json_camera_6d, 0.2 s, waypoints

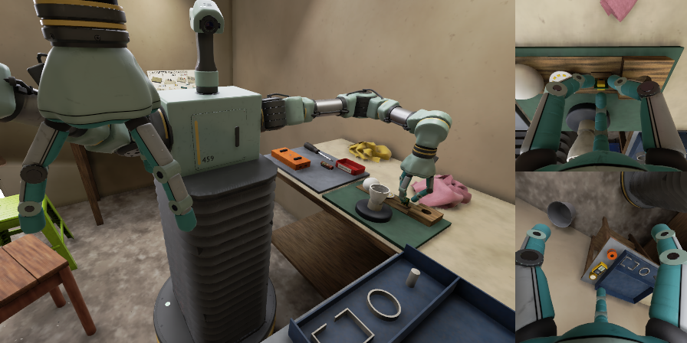R -144 27 277, -3 89 46, 83 -23 50, 142, tips 0 -82 147, 71 41 147, -71 41 147. L 498 82 829, -3 89 46, 88 24 -41, 23, tips 0 20 147, 17 -9 147, -17 -10 147. Base. Camera 489, 3 -89 -46
{"right": {"position": [-0.144, 0.027, 0.277], "rotation": [-0.550, -0.398, 0.734, 0.834, -0.227, 0.502], "gripper": 0.142, "thumb": [0.000, -0.082, 0.147], "index": [0.071, 0.041, 0.147], "middle": [-0.071, 0.041, 0.147]}, "left": {"position": [0.498, 0.082, 0.829], "rotation": [0.471, -0.391, 0.791, 0.881, 0.243, -0.405], "gripper": 0.023, "thumb": [0.000, 0.020, 0.147], "index": [0.017, -0.009, 0.147], "middle": [-0.017, -0.010, 0.147]}, "base": [0.000, 0.000, 0.000]}

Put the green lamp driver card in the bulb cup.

{"right": {"position": [-0.144, 0.027, 0.277], "rotation": [-0.550, -0.397, 0.734, 0.834, -0.228, 0.501], "gripper": 0.142, "thumb": [0.000, -0.082, 0.147], "index": [0.071, 0.041, 0.147], "middle": [-0.071, 0.041, 0.147]}, "left": {"position": [0.498, 0.084, 0.830], "rotation": [0.472, -0.390, 0.791, 0.881, 0.243, -0.406], "gripper": 0.024, "thumb": [0.000, 0.020, 0.147], "index": [0.018, -0.010, 0.147], "middle": [-0.017, -0.010, 0.147]}, "base": [0.000, 0.000, 0.000]}
